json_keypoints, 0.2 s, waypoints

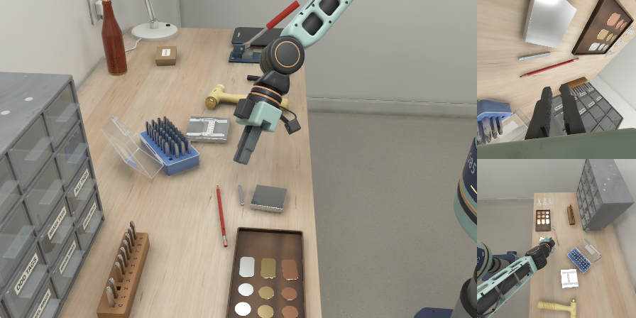R 653 93 76, 32 63 -71, -51 75 43, 14. Camera 588 807 597, 7 -82 -57, -100 -9 0
{"arm": {"points": [614.9, 18.1, 161.8, 661.4, 80.5, 68.9, 644.1, 105.9, 83.5]}}

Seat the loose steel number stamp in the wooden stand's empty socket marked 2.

{"arm": {"points": [626.9, 8.5, 156.6, 665.4, 75.0, 62.9, 642.1, 96.7, 74.9]}}
